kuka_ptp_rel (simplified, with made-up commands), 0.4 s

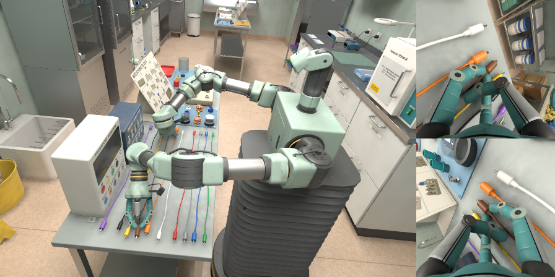R joints 98 19 -124 80 -142 122 107, 565 -288 868, 0 -69 -72, 0 72 -69, 23, tips 0 28 102, 14 7 146, -12 7 146. L joints 95 17 -121 70 -143 128 104, 567 288 865, -11 68 -72, -12 71 69, 16, tips 0 -29 103, 9 -3 145, -9 -3 145. Torso joints 309. Base. Camera 357 798 1614, 0 -82 -58, -100 -6 7

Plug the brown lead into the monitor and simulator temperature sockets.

R: PTP_REL {A1 0.06, A2 0.03, A3 0.00, A4 0.19, A5 -0.02, A6 0.06, A7 0.11}
R: GRIP(0.1)
R: SET_index({index_x -13.5, index_y -7.3, index_z -6.3})
R: SET_middle({middle_x 11.5, middle_y -7.9, middle_z -6.9})
L: PTP_REL {A1 0.05, A2 0.10, A3 0.02, A4 0.23, A5 -0.03, A6 0.03, A7 0.12}
L: GRIP(0.3)
